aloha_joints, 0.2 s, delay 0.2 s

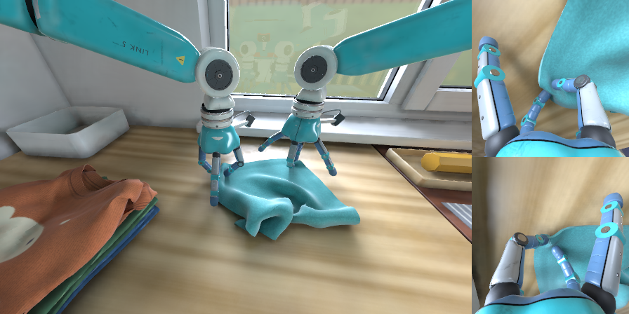R joints 76 35 -88 77 85 -69 -89, 508 -145 11, 0 1 -100, -84 54 0, 13, tips 0 -13 120, 90 0 114, 0 13 120, -90 0 113. L joints 83 20 -94 76 -93 67 -21, 465 35 10, 0 0 -100, -6 -100 0, 6, tips 0 12 118, 89 0 114, 0 -7 115, -90 0 114. Torso joints 399. Base. Head 0 35. Camera 165 0 267, 82 0 -57, 0 -100 0
[1.446, 0.357, -1.635, 1.319, -1.619, 1.175, -0.371, 0.05, 0.000, 0.012, 0.118, 0.089, 0.000, 0.114, 0.000, -0.007, 0.115, -0.090, 0.000, 0.114, 1.331, 0.604, -1.528, 1.348, 1.478, -1.205, -1.548, 0.10, 0.000, -0.013, 0.120, 0.090, 0.000, 0.114, 0.000, 0.013, 0.120, -0.090, 0.000, 0.113, 0.399, 0.000, 0.000, 0.000, 0.002, 0.612]

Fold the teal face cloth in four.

[1.441, 0.351, -1.636, 1.305, -1.619, 1.173, -0.378, 0.11, 0.000, 0.014, 0.122, 0.082, 0.000, 0.119, 0.000, -0.013, 0.121, -0.086, 0.000, 0.117, 1.326, 0.597, -1.529, 1.337, 1.480, -1.203, -1.555, 0.30, 0.000, -0.026, 0.124, 0.096, 0.000, 0.109, 0.000, 0.026, 0.124, -0.097, 0.000, 0.108, 0.399, 0.000, 0.000, 0.000, 0.002, 0.614]
